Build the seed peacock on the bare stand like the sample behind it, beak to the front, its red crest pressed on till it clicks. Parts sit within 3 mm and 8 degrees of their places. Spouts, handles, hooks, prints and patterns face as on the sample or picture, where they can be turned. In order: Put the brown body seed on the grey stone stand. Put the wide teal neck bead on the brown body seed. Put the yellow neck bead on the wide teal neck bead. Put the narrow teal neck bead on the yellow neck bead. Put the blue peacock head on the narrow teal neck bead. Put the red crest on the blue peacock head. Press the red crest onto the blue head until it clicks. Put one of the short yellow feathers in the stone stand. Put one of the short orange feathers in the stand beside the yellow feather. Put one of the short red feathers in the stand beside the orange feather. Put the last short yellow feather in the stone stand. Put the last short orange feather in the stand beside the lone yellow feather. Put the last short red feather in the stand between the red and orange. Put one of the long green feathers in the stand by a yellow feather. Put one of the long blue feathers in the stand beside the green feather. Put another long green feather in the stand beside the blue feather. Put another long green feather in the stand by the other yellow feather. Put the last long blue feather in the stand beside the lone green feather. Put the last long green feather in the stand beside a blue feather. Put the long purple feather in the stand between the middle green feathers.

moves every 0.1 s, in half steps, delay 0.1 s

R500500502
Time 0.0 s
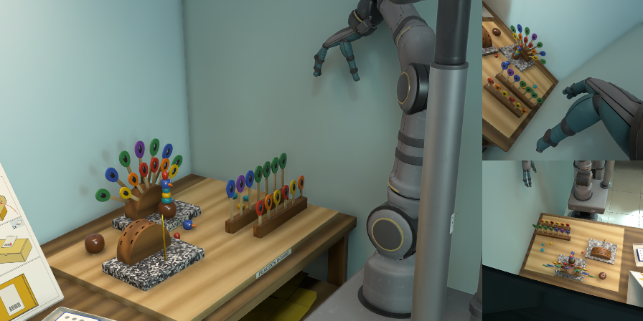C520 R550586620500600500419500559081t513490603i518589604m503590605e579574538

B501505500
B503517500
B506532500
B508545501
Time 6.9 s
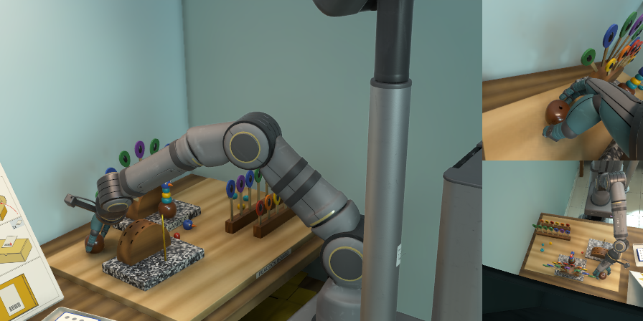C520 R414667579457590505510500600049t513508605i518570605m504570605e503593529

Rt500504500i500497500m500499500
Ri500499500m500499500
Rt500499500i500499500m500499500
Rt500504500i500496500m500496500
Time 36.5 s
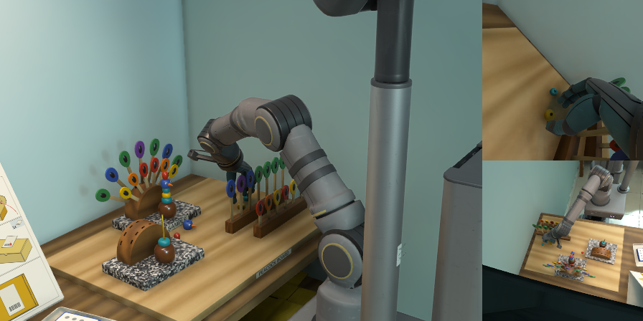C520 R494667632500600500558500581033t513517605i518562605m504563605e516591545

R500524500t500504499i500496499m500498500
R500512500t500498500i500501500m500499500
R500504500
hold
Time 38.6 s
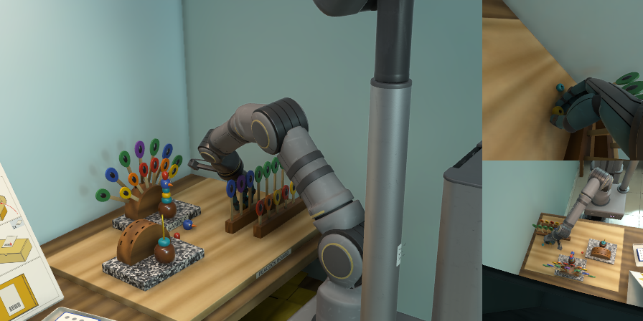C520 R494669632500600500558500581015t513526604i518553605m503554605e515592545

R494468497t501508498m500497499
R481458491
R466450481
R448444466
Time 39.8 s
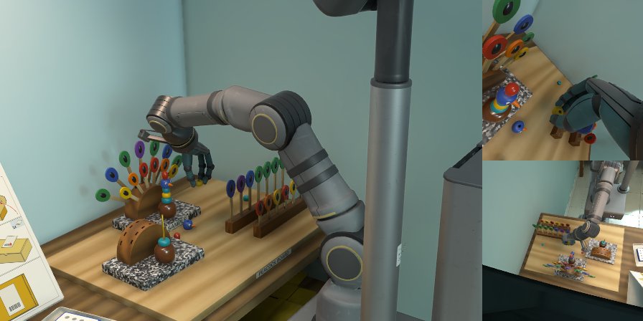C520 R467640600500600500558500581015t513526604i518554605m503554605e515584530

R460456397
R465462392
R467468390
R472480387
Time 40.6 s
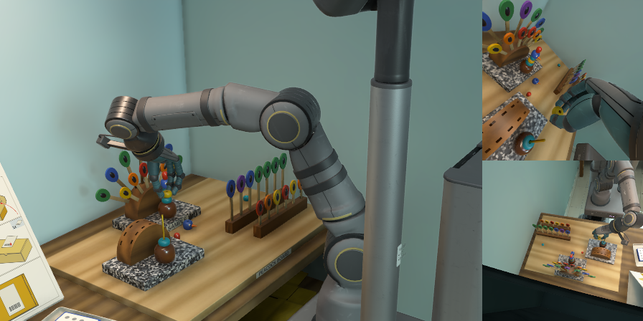C520 R456634563500600501558500581015t513526604i518554605m503554605e518580518

R494518461
R497510481
hold
Rt500507498i500494498
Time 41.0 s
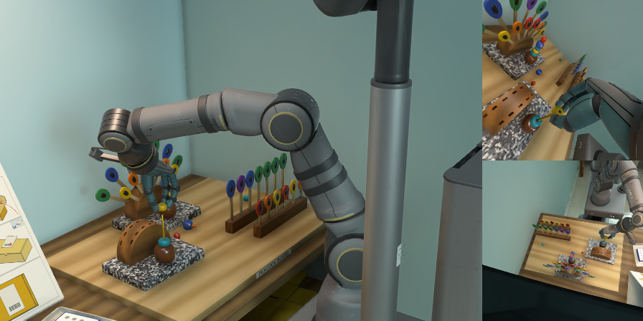C520 R455636557500600500558500581015t513526604i518554605m503554605e518580516

hold
hold
hold
hold
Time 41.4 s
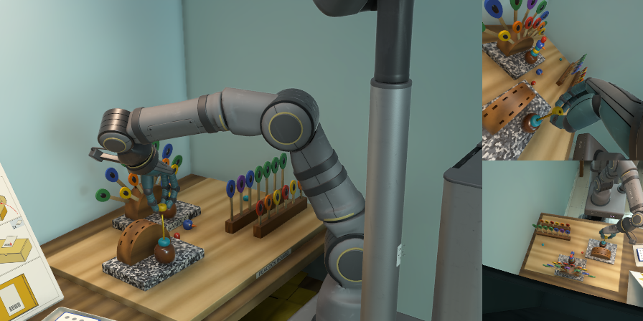C520 R455636557500600500558500581015t513526604i518553605m503554605e518580516

R501500504
hold
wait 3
R498502502
R496506501
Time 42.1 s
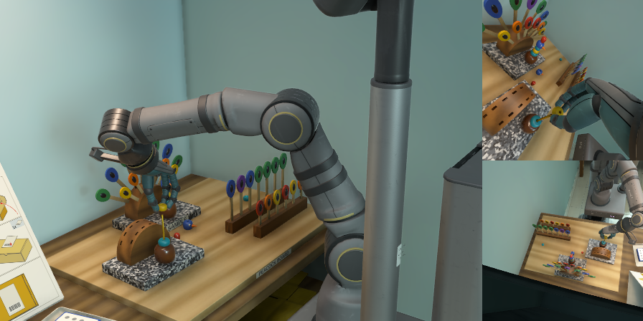C520 R455636558500600500558500581015t513526604i518553605m503554605e518580517

R498508502
R500508502
hold
R500504500
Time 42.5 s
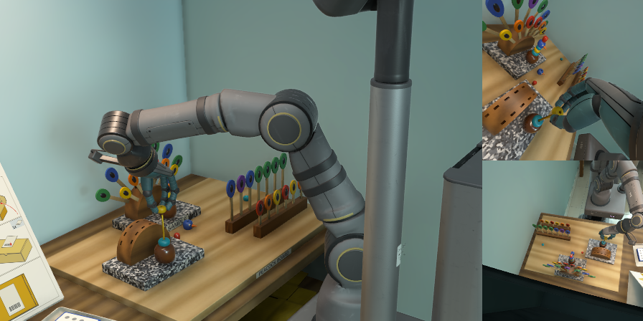C520 R455638558500600500558500581015t513526604i518553605m503554605e518581517

R500504500
R500506500
R502504502
R502504502
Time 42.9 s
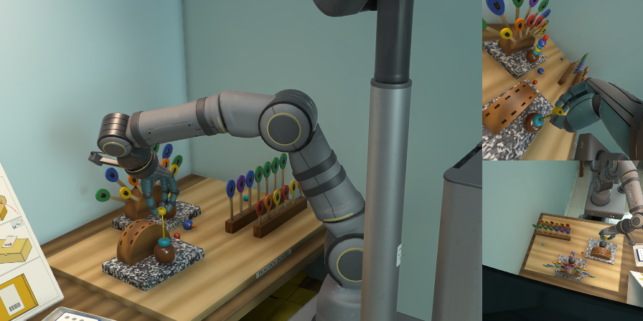C520 R455639558500600500558500581015t513526604i518553605m503554605e517581517

R500504502m500496498
R500504502
R500506502
R500508502
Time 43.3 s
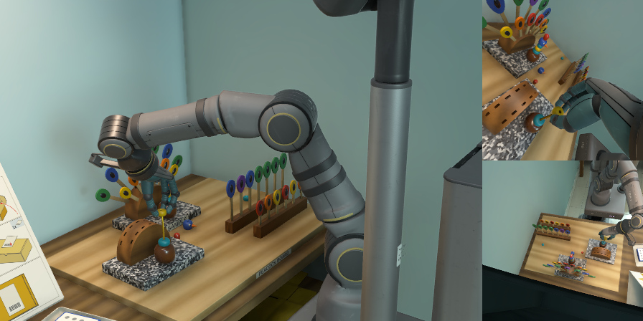C520 R455639558500600500558500581014t513526604i518553605m503553604e517581517

R500508502
R500508502
hold
hold
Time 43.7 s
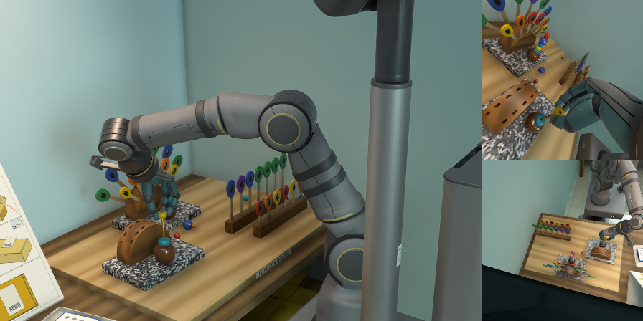C520 R455641558500600500558500581014t512526604i518553605m503553604e517581517

hold
R500508500
R500518500
R500534502
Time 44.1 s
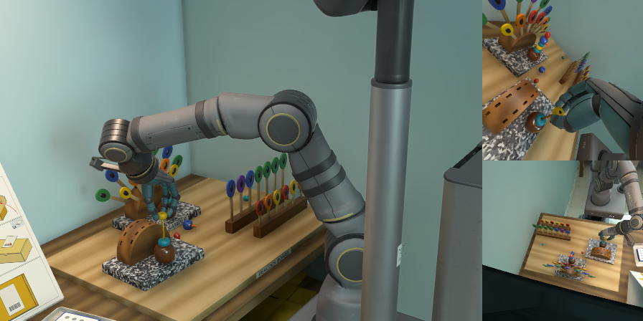C520 R455642558500600500558500581014t512526604i518553605m503553604e517581517

R500546502
R500548502
R500540502
R500524502
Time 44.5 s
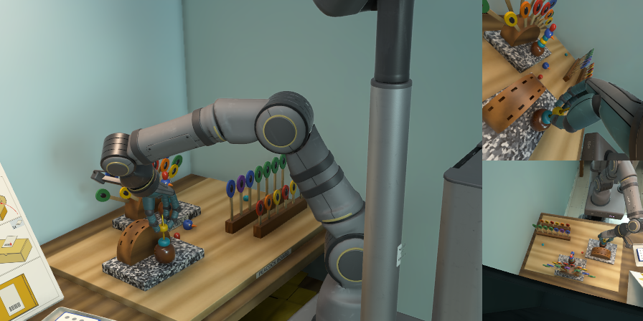C520 R455650558500600500558500581014t512526604i518553605m503553604e515582517

R500512500
hold
hold
R500500502
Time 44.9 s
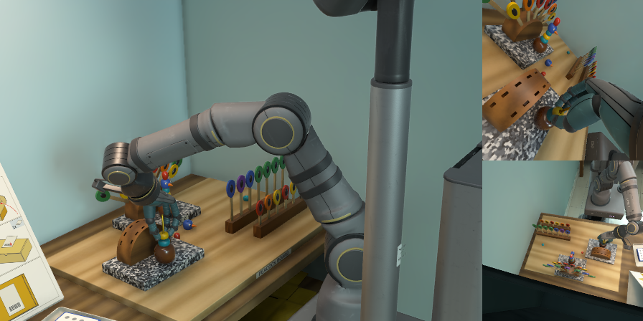C520 R455652558500600500558500581014t512526604i518553605m503553604e515582517

hold
Rt502508498
Rt502506499i499497499m501497499
Rt500502500i500499500m500499500
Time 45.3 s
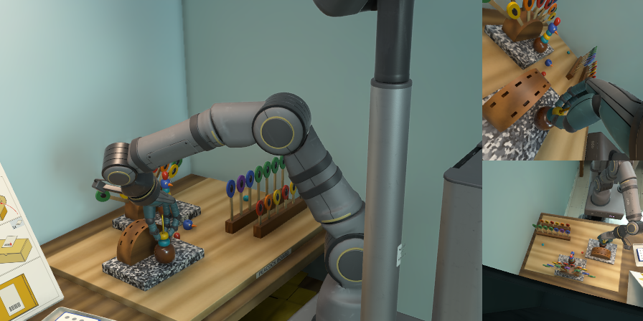C520 R455652558500600500558500581014t512526604i518553605m503553604e515582517

Rt500499500i500501500m500501500
Rm500501500
R500498502t500498500i500502500m500502500
Rt500498500i500502500m500502500
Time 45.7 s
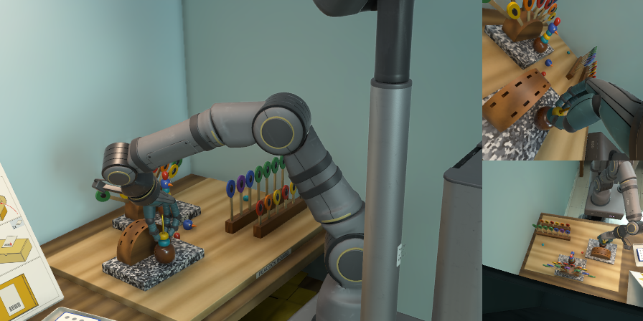C520 R455652558500600500558500581018t512524604i518554605m503555605e515582517

Rt500494500i500506500m500506500
Rt500488500i500512500m500511500
Rt500489500m500510500
Rt500492500i500508500m500507500
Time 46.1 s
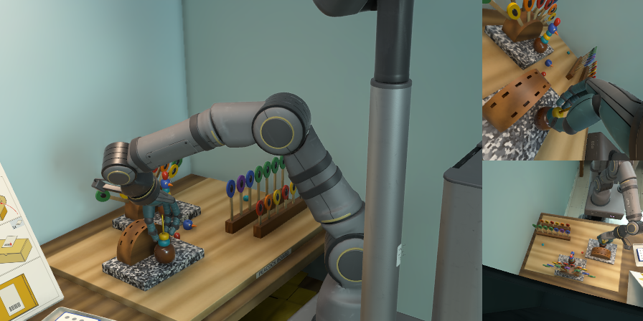C520 R455652558500600500558500581033t512517604i518562605m503563605e515582517

hold
Rt501498500
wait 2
Rt500499500
hold
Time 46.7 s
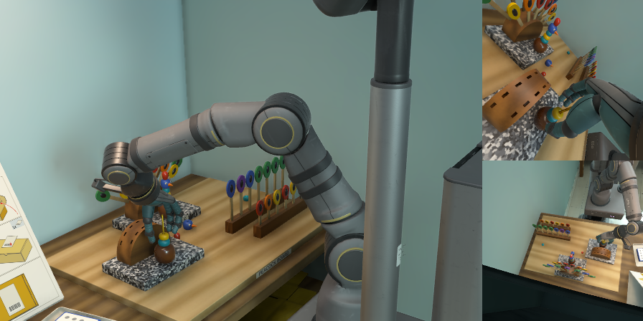C520 R455652558500600500558500581044t513511604i518568605m503567605e515582517

R500498500
hold
R500496500
R502490502
R502482502
R502468502
R500454502
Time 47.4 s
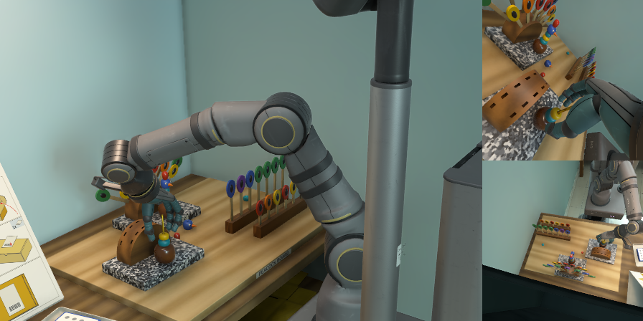C520 R455650558500600500558500581044t513511604i518568605m503567605e516582517

R500440502
R499434506
R495442518
R493458535
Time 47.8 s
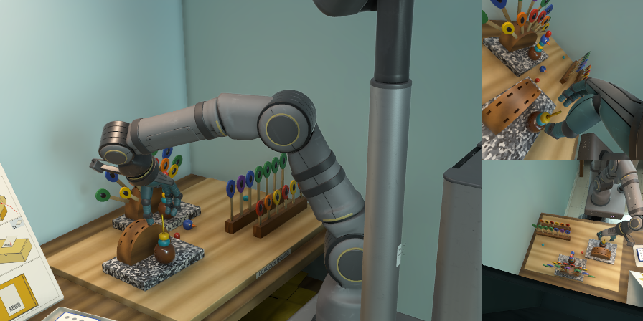C520 R455639558500600500558500581044t513511604i518568605m503567605e517581517

R496480558
R501500579
R514516597
R527524605
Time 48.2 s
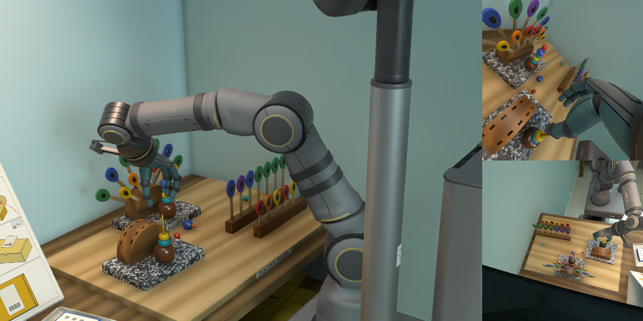C520 R455636572500600500559500581044t513511604i518568605m503567605e514583520

R541528607
R549530606
R556528605
R558528601
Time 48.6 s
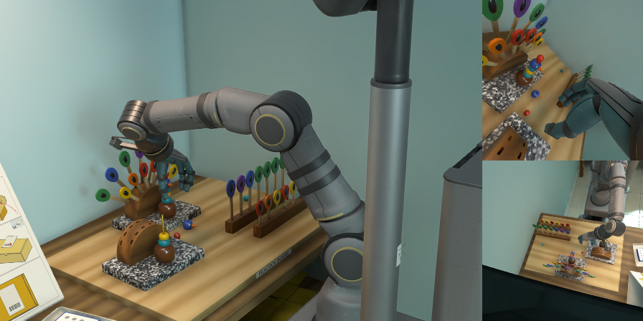C520 R463642591500600500558500581044t513511604i518568605m503567605e515583526

R560528600
R563528598
R565530598e508508540
R565530598
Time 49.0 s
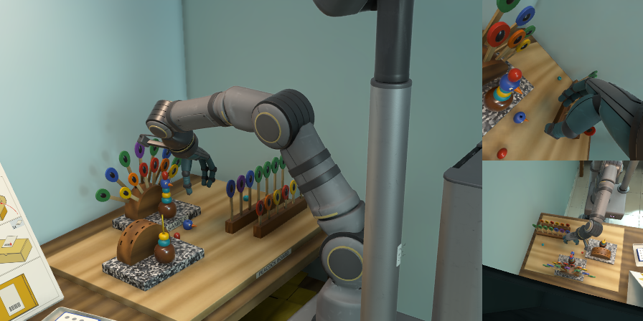C520 R475647609500600500558500581044t513511604i518568605m503567605e516584532

R563530598
R561530598
R560530600
R559532597
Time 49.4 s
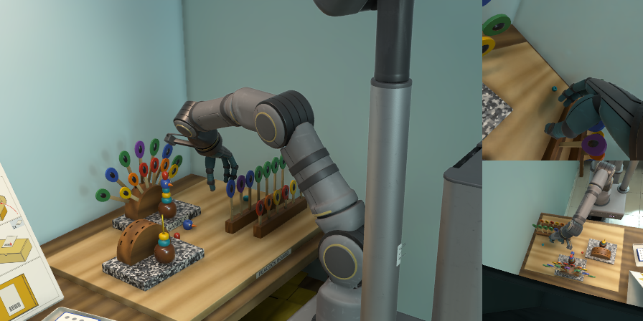C520 R487653628500600500558500581044t513511604i518568605m503567605e516589541

R554530591
R545526579
R532520559
R521514539
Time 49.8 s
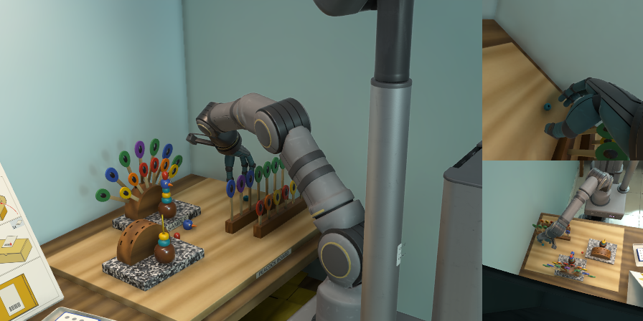C520 R496658642500600499559500581044t513511604i518568605m503567605e516595551

R509506520
hold
hold
hold
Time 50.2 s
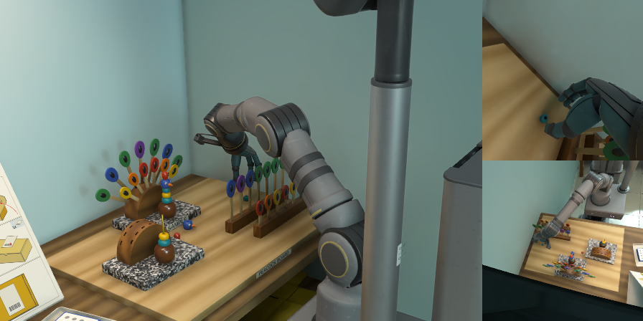C520 R497659645500600500558500581044t513511604i518568605m503567605e517596552

hold
hold
R498500498
hold
hold
R500498500
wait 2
R502506500t500505500i500495500m500495500
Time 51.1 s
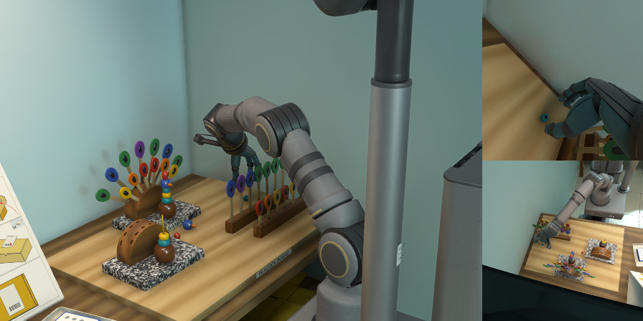C520 R497659645500600500558500581044t513511604i518568605m503567605e516596552

R502514500
R504526501t500505500i500495500
R502536500t500504500i500495500m500496500
R502542500t500504500i500497500
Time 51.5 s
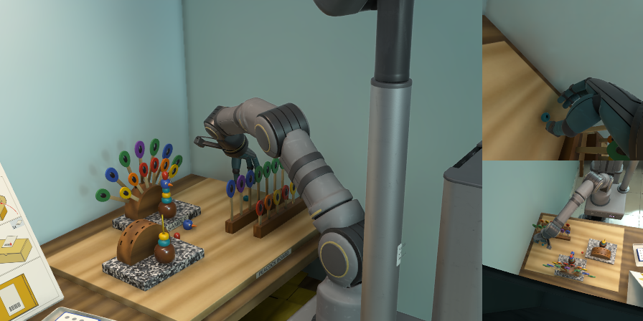C520 R497663645500600500558500581034t513516604i518562605m503562605e516597552

R502542500m500499500
R500532502t500501500m500499500
R500524500t500501500i500499500
R500512500t500505499i500496499m500498499
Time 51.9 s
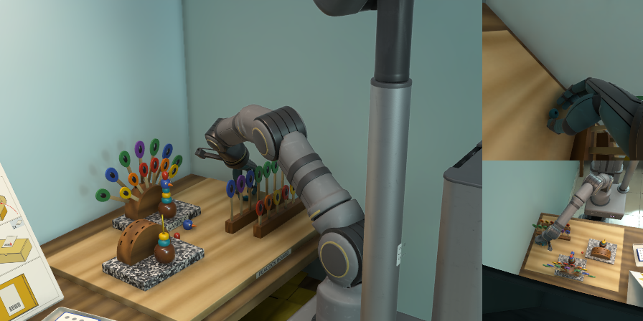C520 R497670645500600500558500581030t513518604i518560605m503560605e515599553

Rt500501500i500499500m501500500
Ri500501500
Rm500500501
hold
Rt500502500i500498500m500498500
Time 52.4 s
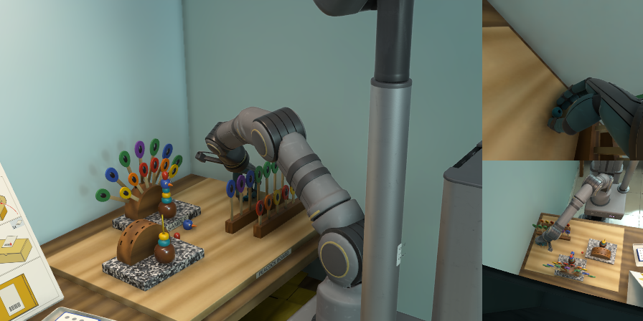C520 R497670645500600500558500581027t513520604i518560605m503559605e515599553

Rt500507500i500492500m500493500
Rt500504500i500495500m500496500
R500500500t500505499i500498499m500498499
Rt499500500i500499500m500498500
Rt500503500i500497500m500495500
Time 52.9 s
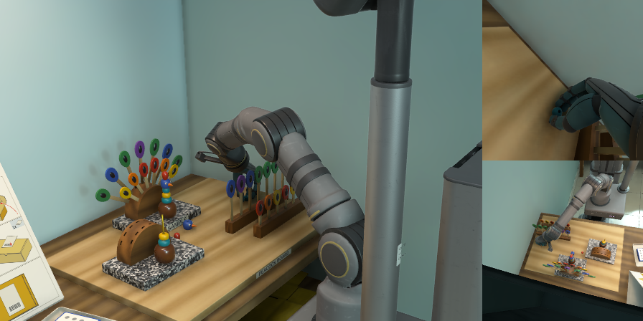C520 R497670645500600500558500581017t513525604i518555604m504555605e515599553

Ri500498501m500496501
Rt500503500i500497500m500496500
Rt500499500i499500500m500499500
Rt500504499i500498499m500498499
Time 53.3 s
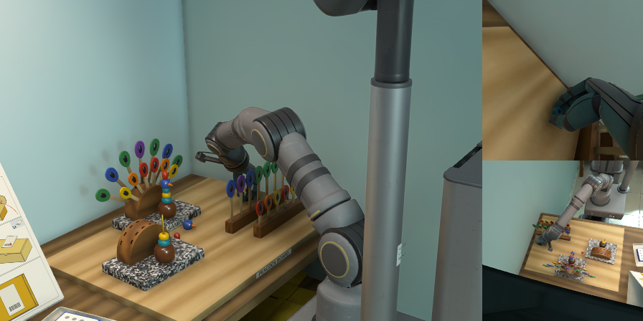C520 R497670645500600500558500581014t513525604i518553605m504551606e515599553

Rt501508497i500496498m500498498
Rt501509498
Ri500495499m500497499
Rt500507498
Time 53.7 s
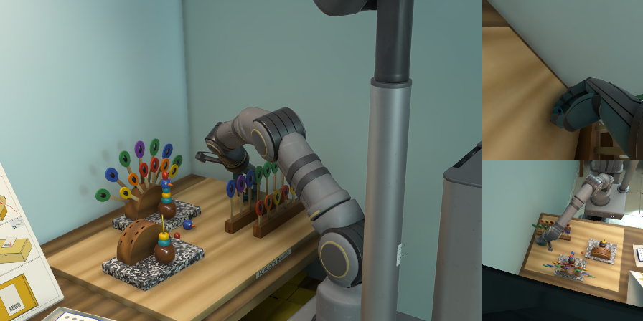C520 R497670645500600500558500581011t513528604i518552605m503551605e515599553

Ri499495499
Rt500508498m500496499
hold
hold
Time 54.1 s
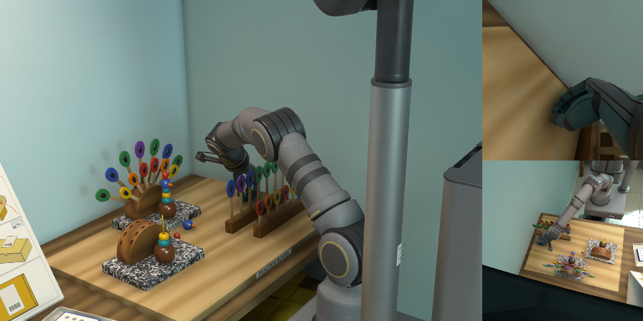C520 R497670645500600500558500581011t513528604i518552605m503551605e515599553

R500494500
R500488500
R498478500
R497470495
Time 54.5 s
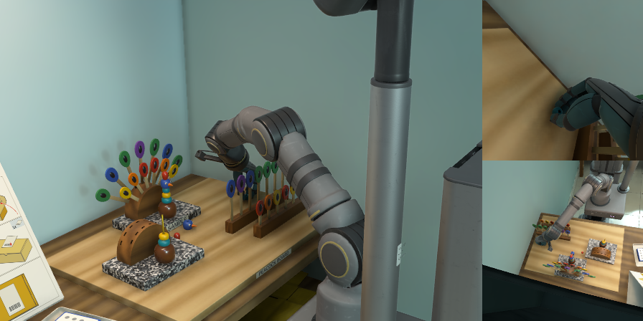C520 R497668645500600500558500581011t513528604i517552605m503550605e515598553

R490464482
R483460465
R470456443
R459456423
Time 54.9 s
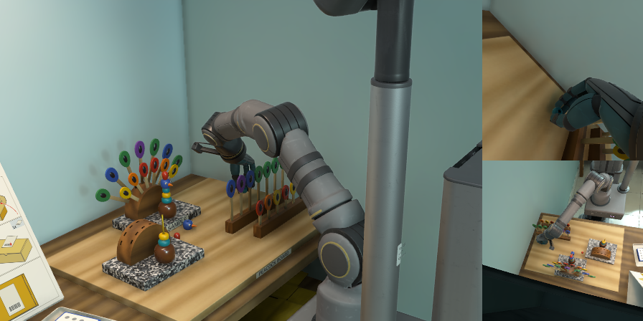C520 R494661639500600500558500581011t513528604i517552605m503550605e515594548

R452454410
R451454406
R451452404
R451452404
